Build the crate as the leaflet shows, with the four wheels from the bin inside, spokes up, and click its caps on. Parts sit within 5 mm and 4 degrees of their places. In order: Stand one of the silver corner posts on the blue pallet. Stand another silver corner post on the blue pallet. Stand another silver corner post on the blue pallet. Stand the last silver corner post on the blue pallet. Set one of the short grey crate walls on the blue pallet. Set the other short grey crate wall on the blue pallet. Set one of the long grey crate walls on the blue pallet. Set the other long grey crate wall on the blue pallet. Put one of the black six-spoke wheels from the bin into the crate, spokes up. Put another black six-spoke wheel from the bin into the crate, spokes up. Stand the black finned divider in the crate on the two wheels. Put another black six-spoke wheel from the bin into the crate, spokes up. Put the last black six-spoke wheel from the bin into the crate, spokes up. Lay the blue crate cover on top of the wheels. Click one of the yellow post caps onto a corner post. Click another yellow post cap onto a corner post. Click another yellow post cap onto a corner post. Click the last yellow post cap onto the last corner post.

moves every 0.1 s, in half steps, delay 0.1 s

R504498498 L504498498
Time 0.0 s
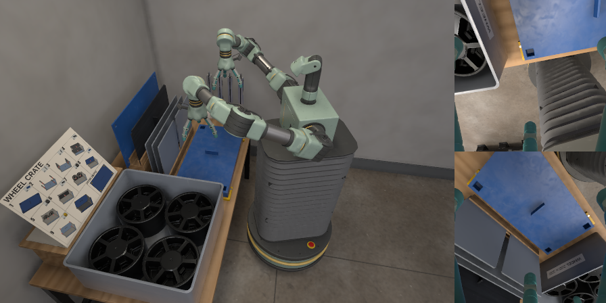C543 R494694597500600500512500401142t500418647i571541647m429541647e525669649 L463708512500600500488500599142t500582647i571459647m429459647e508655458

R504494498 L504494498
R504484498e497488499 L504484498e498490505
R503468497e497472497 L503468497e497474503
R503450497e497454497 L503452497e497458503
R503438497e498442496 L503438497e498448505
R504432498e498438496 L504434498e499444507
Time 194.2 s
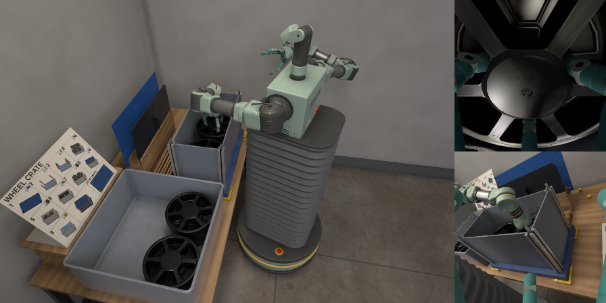C543 R554689652405513474498586551142t500418646i571541646m429541646e664695625 L475767598500600500567500575080t500545646i543474647m458475647e465681533

hold
L501502497t500478495i465517490m534517490
L501500497t500492499i487506499m513506499
L500498496t500501500i501500500m499500500
L500492496t500502500i502499500m499499500
L500474496t500503500i502499500m498499500
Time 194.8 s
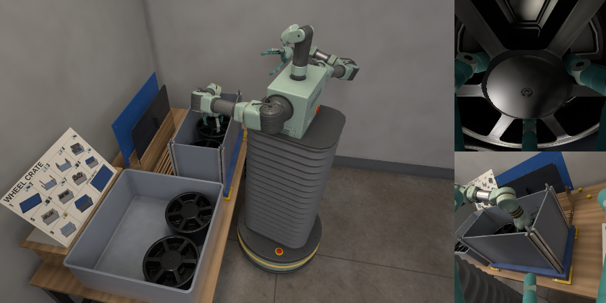C543 R554689652404513474498586551142t500418646i571541646m429541646e664695625 L475767598499600500567500575083t500546646i544473647m457474647e466681533

L501448497t500503500i503498500m497498500
L501414497t500507500i504498500m496498500
L501390497t500505500i502499500
L501376497i499501500m499500500
L501368497
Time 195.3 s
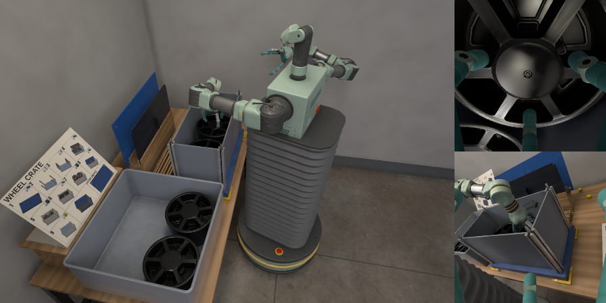C543 R554689652405513474498586551142t500418646i571541646m429541646e664695625 L475753598499600500567500575094t500554646i549471647m452472647e463670531

L501366497m501501500
L501364497
L501364497
L500366496
L500370496
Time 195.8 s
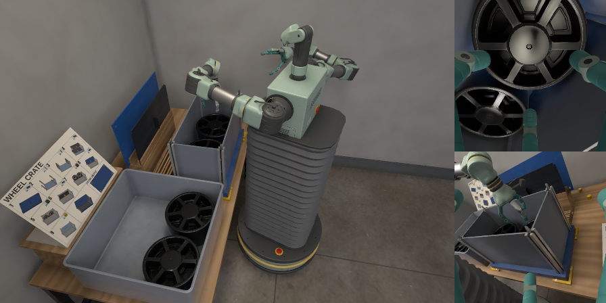C543 R554689652404513474498586551142t500418646i571541646m429541646e664695625 L475728598499600500567500575093t500554646i547472647m453472647e463655529

L500380496
L501400497
L503424497e514464502
L503454497
L501478497
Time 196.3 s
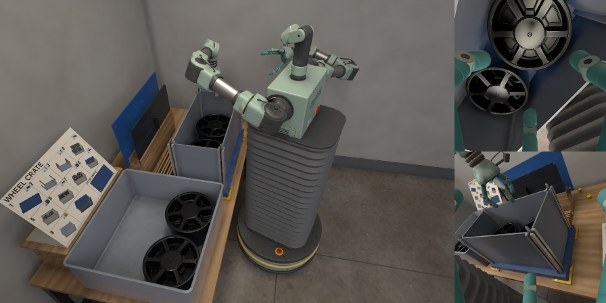C543 R554689652405513474498586551142t500418646i571541646m429541646e664695625 L475704598499600500567500575093t500554646i547472647m453472647e466639527

hold
hold
hold
hold
L478498490503496507500t500496500i497502500m503502500
L453498484507490515500t500489500i490506500m510506500
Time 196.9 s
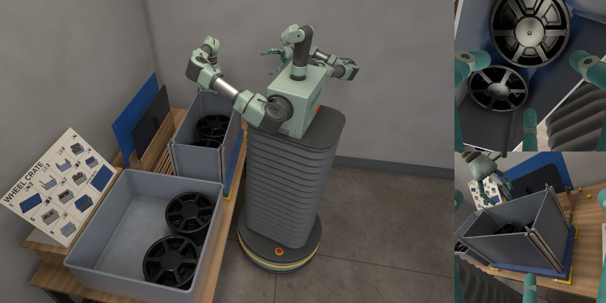C543 R554689652405513474498586551142t500418646i571541646m429541646e664695625 L474703598499600500566501575091t500553646i546473647m453473647e467639527

L421496474512482523500t500488500i490506500m510506500
L400496468515478528500t500488500i490506500m510506500
L385496464517476534500t500489500i490506500m510506500
L380498462518476536500t500489500i489506500m511506500
L378498462519474538500t500488500i489507500m511506500
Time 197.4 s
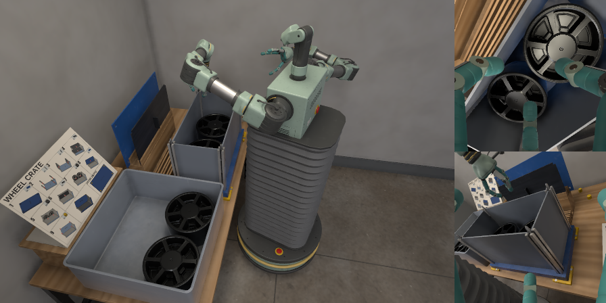C543 R554689652405513473498586551142t500418646i571541646m429541646e664695625 L456703593481598508556504583059t500537646i533481647m467481647e462638519

L378498462518474536500t500488500i489507500m511507500
L378496462519474538500t500497500i497502499m503502499
L378498462519474538500t500491497i488507495m512507495
L378498462519474538500t500497500i496502500m504502500
L377502465518474536500t500497501
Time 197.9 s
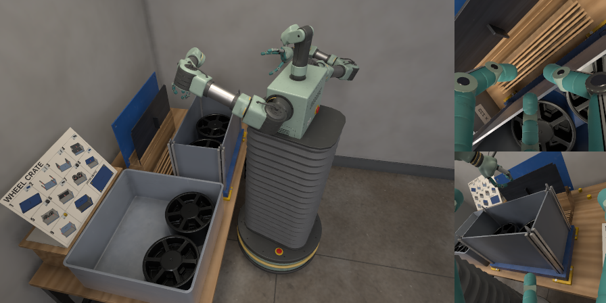C543 R554689652404513474498586551142t500418646i571541646m429541646e664695625 L427703585452586514536505593025t500521645i518490645m482490645e457639507

L378514467518476536500t500500501i499500500m500500501
L381534468515476535500t500486494i483510491m517510491
L399566475512482527500t500499500i499500500m501501500
L420594483509488520500t500494498i493504497m508505497
L447612493505494511500t500507503i509495504m492495504
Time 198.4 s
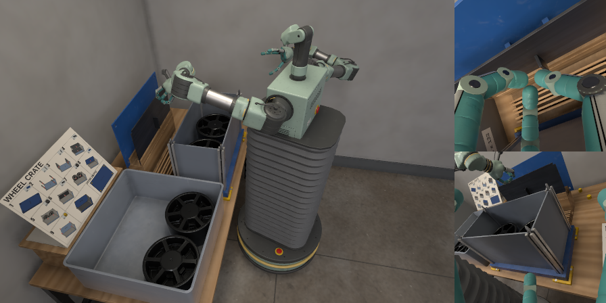C543 R554689652404513474498586551142t500418646i571541646m429541646e664695625 L405709580433573514521501598012t500516644i511493643m488493643e454645504

L464616498i506497503
L478598501m493496503
L487576499
L493542499
L497520497
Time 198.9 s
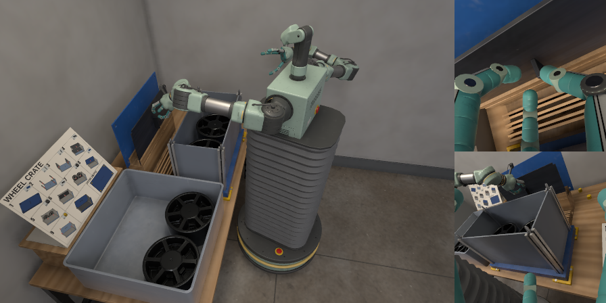C543 R554689652404513474498586551142t500418646i571541646m429541646e664695625 L398731580431571513519501598025t500521646i517490646m482490646e452663508

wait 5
L501496497
hold
hold
L497518499
L492542501
L487564501502500499500
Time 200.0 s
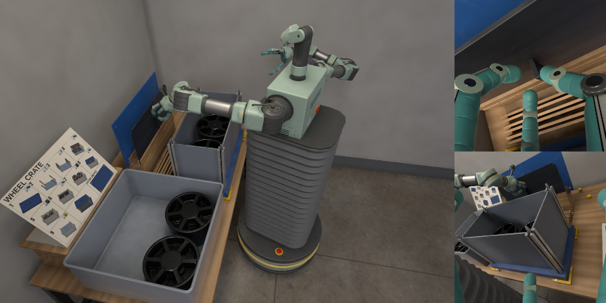C543 R554689652404513474498586551142t500418646i571541646m429541646e664695625 L397733581431571513519500598025t500521646i517490646m482490646e452666509

L485570500
L487566499
L489556500
L494536501
hold
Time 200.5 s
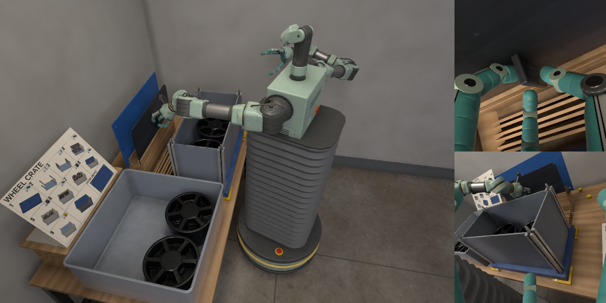C543 R554689652405513474498586551142t500418646i571541646m429541646e664695625 L394747581431571514519500598025t500521646i517490646m482490647e454676512

L499502498
hold
hold
Lt500496500i497502500m503502500
Li496502500m504502500
Lt500496500i496502500m504502500
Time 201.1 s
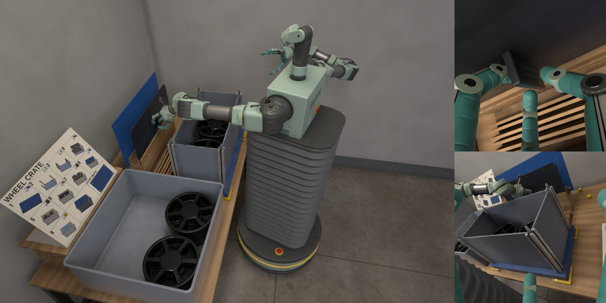C543 R554689652404513474498586551142t500418646i571541646m429541646e664695625 L394748582431571514520500598022t500519646i516491647m483490647e454677512

Lt500496500i496502500m504503500
Lt500496500i496502500m504503500
Lt500496500i496503500m504503500
Lt500501500i495503500m505503500
Lt500501500i500501500m505503500
